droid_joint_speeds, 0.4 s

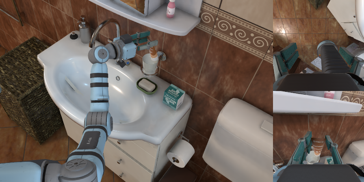R joints 55 9 72 125 71 -139, 612 -470 336, 48 -86 -17, -86 -50 7, 42. L joints 68 0 46 0 -114 0, 552 212 158, 0 0 -100, 0 -100 0, 120. Torso joints 401. Camera -225 -306 1069, 62 -9 -78, -11 -99 2

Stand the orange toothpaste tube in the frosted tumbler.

[0.02, -0.04, -0.05, 0.01, -0.05, 0.00, 0.73, 0.01, 0.00, -0.02, 0.00, 0.01, 0.00, 0.00, 0.000]
